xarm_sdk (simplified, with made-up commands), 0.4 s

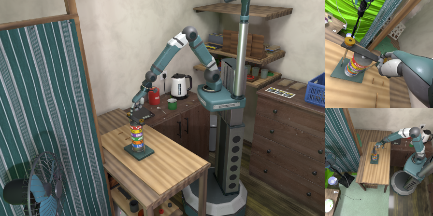R 579 107 281, -9 -1 -100, 98 17 -9, 0, tips 33 78 95, 33 114 120, 5 40 64. Base. Camera 660 1691 1116, -13 -88 -46, -98 17 -5
arm.set_servo_cartesian([579.0, 107.5, 280.7, -174.8, -0.1, 99.8])
arm.set_gripper_position(0)
arm.move_thumb(32.7, 77.9, 94.8)
arm.move_index(32.9, 113.6, 119.7)
arm.move_middle(5.5, 40.0, 64.0)
base.move(0.0, 0.0, 0.0)

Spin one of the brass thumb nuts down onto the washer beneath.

arm.set_servo_cartesian([576.1, 112.6, 291.7, -174.8, -0.1, 100.7])
arm.move_thumb(32.9, 78.3, 94.9)
arm.move_index(30.6, 117.0, 118.5)
arm.move_middle(5.4, 39.8, 64.6)
